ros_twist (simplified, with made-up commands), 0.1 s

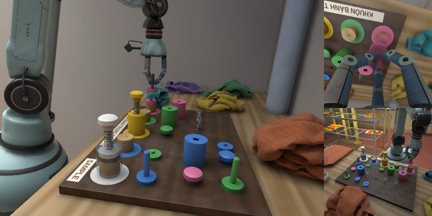R 353 107 144, 0 -1 -100, 50 87 0, 5, tips 0 -9 145, 10 6 145, -9 5 146. Base. Camera 368 -687 297, 3 95 -31, 100 -2 4

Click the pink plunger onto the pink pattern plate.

twist: {linear: {x: -0.007, y: 0.020, z: -0.070}, angular: {x: 0.00, y: 0.00, z: 0.00}}
gripper: {position: 0.029}
thumb: {thumb_x: 0.000, thumb_y: 0.000, thumb_z: 0.000}
index: {index_x: 0.000, index_y: 0.000, index_z: 0.000}
middle: {middle_x: 0.000, middle_y: 0.000, middle_z: 0.000}
cmd_vel: {linear: {x: 0.000, y: 0.000}, angular: {z: 0.00}}
